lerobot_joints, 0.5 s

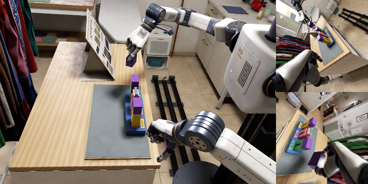R joints 70 65 -58 117 81 -65 -23, 539 -235 242, 35 -16 -92, 41 91 0, 34, tips 15 13 125, 14 80 126, 6 45 63, -10 43 56, -22 42 51. L joints 51 74 -39 115 101 -67 -54, 494 288 227, 35 5 -93, -14 99 0, 36, tips 15 -12 124, 15 -82 125, 7 -43 74, -10 -40 66, -21 -39 60. Torso joints 739. Base. Camera 637 719 796, -12 -77 -62, -99 8 9
{"right_j1.pos": 70.5, "right_j2.pos": 64.7, "right_j3.pos": -57.6, "right_j4.pos": 116.6, "right_j5.pos": 80.9, "right_j6.pos": -64.8, "right_j7.pos": -23.3, "right_grip.pos": 35, "right_thumb_x.pos": 15.3, "right_thumb_y.pos": 13.4, "right_thumb_z.pos": 124.5, "right_index_x.pos": 14.4, "right_index_y.pos": 80.3, "right_index_z.pos": 125.6, "right_middle_x.pos": 6.5, "right_middle_y.pos": 44.5, "right_middle_z.pos": 62.9, "right_ring_x.pos": -10.1, "right_ring_y.pos": 43.4, "right_ring_z.pos": 55.8, "right_little_x.pos": -21.8, "right_little_y.pos": 41.6, "right_little_z.pos": 51.1, "left_j1.pos": 51.4, "left_j2.pos": 73.7, "left_j3.pos": -38.9, "left_j4.pos": 114.8, "left_j5.pos": 101.0, "left_j6.pos": -67.2, "left_j7.pos": -53.7, "left_grip.pos": 37, "left_thumb_x.pos": 14.8, "left_thumb_y.pos": -11.6, "left_thumb_z.pos": 124.0, "left_index_x.pos": 15.0, "left_index_y.pos": -81.8, "left_index_z.pos": 125.4, "left_middle_x.pos": 6.6, "left_middle_y.pos": -43.2, "left_middle_z.pos": 73.7, "left_ring_x.pos": -10.0, "left_ring_y.pos": -40.3, "left_ring_z.pos": 65.8, "left_little_x.pos": -21.4, "left_little_y.pos": -39.2, "left_little_z.pos": 59.9, "t1.pos": 739.4, "forward.pos": 0.0, "left.pos": 0.0, "turn_left.pos": 0.0}

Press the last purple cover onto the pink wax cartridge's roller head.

{"right_j1.pos": 74.3, "right_j2.pos": 49.0, "right_j3.pos": -60.2, "right_j4.pos": 115.4, "right_j5.pos": 81.9, "right_j6.pos": -68.1, "right_j7.pos": -25.5, "right_grip.pos": 19, "right_thumb_x.pos": 17.0, "right_thumb_y.pos": 36.1, "right_thumb_z.pos": 120.5, "right_index_x.pos": 16.9, "right_index_y.pos": 57.5, "right_index_z.pos": 121.7, "right_middle_x.pos": 6.5, "right_middle_y.pos": 44.6, "right_middle_z.pos": 62.8, "right_ring_x.pos": -10.3, "right_ring_y.pos": 43.7, "right_ring_z.pos": 55.6, "right_little_x.pos": -21.1, "right_little_y.pos": 40.8, "right_little_z.pos": 51.9, "left_j1.pos": 51.6, "left_j2.pos": 73.7, "left_j3.pos": -38.8, "left_j4.pos": 114.7, "left_j5.pos": 101.2, "left_j6.pos": -67.5, "left_j7.pos": -53.6, "left_grip.pos": 37, "left_thumb_x.pos": 14.9, "left_thumb_y.pos": -11.8, "left_thumb_z.pos": 124.0, "left_index_x.pos": 15.0, "left_index_y.pos": -81.9, "left_index_z.pos": 125.4, "left_middle_x.pos": 6.6, "left_middle_y.pos": -43.5, "left_middle_z.pos": 73.4, "left_ring_x.pos": -10.0, "left_ring_y.pos": -40.4, "left_ring_z.pos": 65.4, "left_little_x.pos": -21.0, "left_little_y.pos": -39.4, "left_little_z.pos": 59.1, "t1.pos": 737.3, "forward.pos": 0.0, "left.pos": 0.1, "turn_left.pos": 0.0}
